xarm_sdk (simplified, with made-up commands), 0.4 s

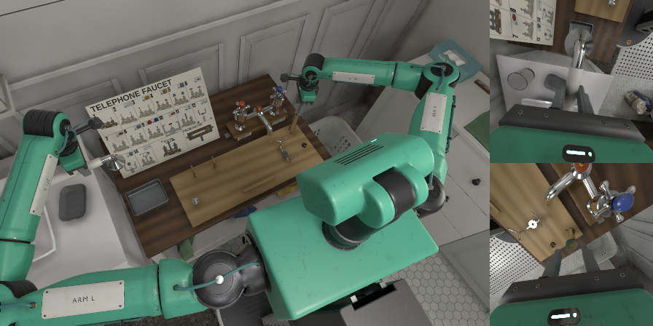R 600 -284 184, 0 0 -100, 95 -31 0, 41. L 506 498 343, 0 0 -100, -99 -13 0, 23. Base. Camera -6 270 1141, 41 -23 -88, -38 -92 7
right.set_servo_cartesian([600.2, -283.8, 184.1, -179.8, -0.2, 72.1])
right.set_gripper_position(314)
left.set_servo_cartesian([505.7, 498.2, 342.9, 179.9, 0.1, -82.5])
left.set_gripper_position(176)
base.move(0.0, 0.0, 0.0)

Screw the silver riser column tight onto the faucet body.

right.set_servo_cartesian([599.8, -284.7, 176.3, -179.8, -0.2, 71.9])
left.set_servo_cartesian([505.6, 498.1, 343.9, 179.9, 0.0, -82.5])
left.set_gripper_position(0)
